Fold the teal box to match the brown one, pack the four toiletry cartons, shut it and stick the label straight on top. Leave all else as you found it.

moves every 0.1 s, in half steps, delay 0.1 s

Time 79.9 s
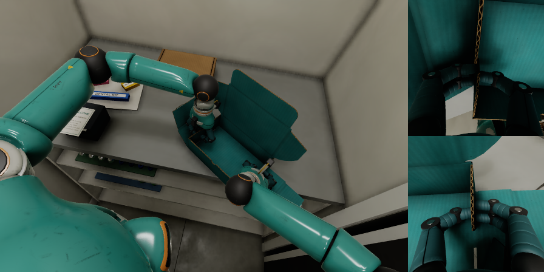C556 R559662324551570550569500428000t500490628i512505631m488505629e577594243 L509658357500600499570500428003t500513629i512492631m488492629e435594367

Lt500519501i500479500m500480501
Lt500516501i500481499m500481501
hold
Rt500515490i500484486m500487495
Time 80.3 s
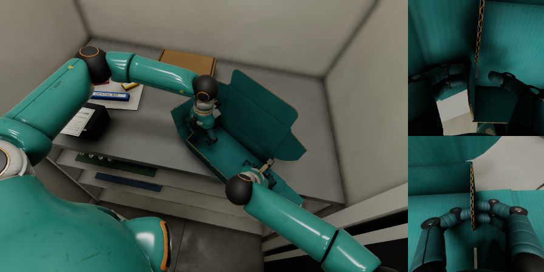C556 R559662324551570550569500428000t500490628i512505631m488505629e577594243 L509658357500600500570500428040t500530630i512473631m488473631e435594367

Li500497500
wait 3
Lt500499499
L500492500
Ri500483485m500488495 L500456500
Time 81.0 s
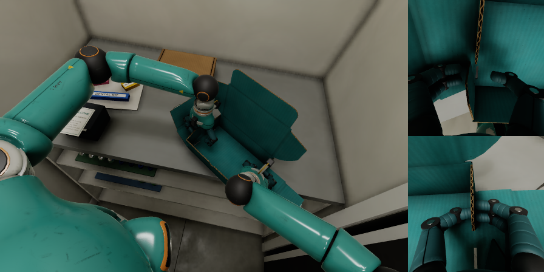C556 R559662324551570550569501428000t500490628i512505631m488505630e577594243 L509658357500600500570500428046t500533630i512469630m488469631e435594367

L501418502501500497500
L503404507501502491500
L502406512499502481500
R500512500 L501410519497504465500
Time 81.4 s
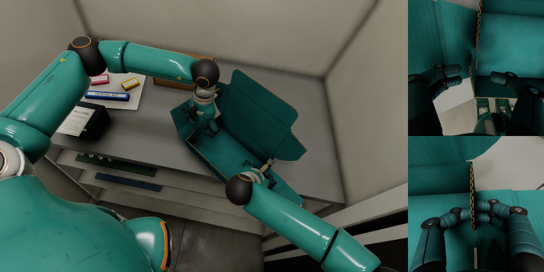C556 R559662324551570550569501428000t500490628i512505631m488505630e577594243 L509643358503600500569498428046t500532629i512469630m488469631e433587368

L499420530497506452500
L482452549498508449500
L465486567500510451500
Ri500483484 L455510577501512452500
